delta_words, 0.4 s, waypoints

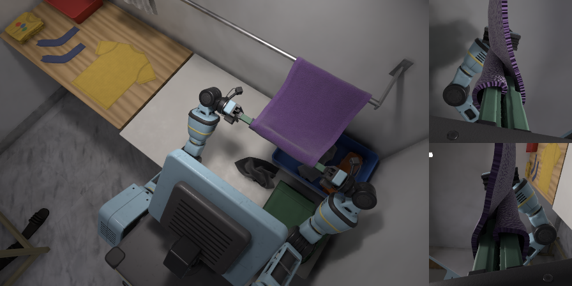R 282 824 242, -80 0 60, 18 95 24, 3. L 114 825 374, 80 0 -60, -17 -96 -24, 3. Base. Camera 1267, -4 94 35, 100 5 0

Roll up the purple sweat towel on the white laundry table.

R left 33 down 1 near 34 tipaway 0 close 3 L left 34 down 1 near 33 tipaway 0 close 3 B500500500
